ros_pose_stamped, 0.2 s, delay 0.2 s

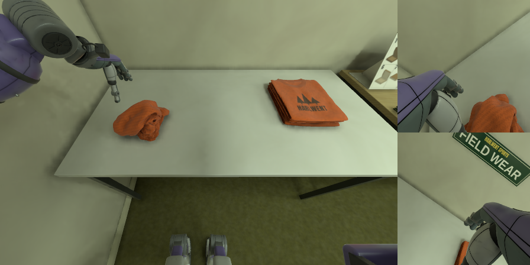R 513 -234 1355, 0 0 -100, 100 0 0, 96, tips 15 -12 123, 21 106 124, 4 106 125, -13 107 122. L 539 258 1049, 0 1 -100, -100 0 0, 96, tips 15 12 123, 21 -106 124, 4 -106 125, -13 -107 122. Base. Head 0 54. Camera 149 0 1329, 58 0 -81, 0 -100 0
right_pose: {position: {x: 0.5128, y: -0.2341, z: 1.3546}, orientation: {x: -0.707, y: -0.707, z: 0.000, w: 0.001}}
right_gripper: {position: 0.0960}
right_thumb: {thumb_x: 0.0149, thumb_y: -0.0120, thumb_z: 0.1231}
right_index: {index_x: 0.0211, index_y: 0.1056, index_z: 0.1242}
right_middle: {middle_x: 0.0039, middle_y: 0.1063, middle_z: 0.1253}
right_ring: {ring_x: -0.0125, ring_y: 0.1067, ring_z: 0.1216}
left_pose: {position: {x: 0.5386, y: 0.2584, z: 1.0490}, orientation: {x: -0.707, y: 0.707, z: 0.003, w: 0.001}}
left_gripper: {position: 0.0960}
left_thumb: {thumb_x: 0.0150, thumb_y: 0.0120, thumb_z: 0.1231}
left_index: {index_x: 0.0211, index_y: -0.1057, index_z: 0.1242}
left_middle: {middle_x: 0.0040, middle_y: -0.1062, middle_z: 0.1253}
left_ring: {ring_x: -0.0126, ring_y: -0.1069, ring_z: 0.1215}
base: {forward: 0.0000, left: 0.0000, turn_left: 0.000}
head: {pan: -0.002, tilt: 0.951}

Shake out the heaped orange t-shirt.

left_pose: {position: {x: 0.5404, y: 0.2582, z: 1.0030}, orientation: {x: -0.707, y: 0.708, z: 0.002, w: 0.001}}
base: {forward: -0.0002, left: 0.0001, turn_left: 0.000}
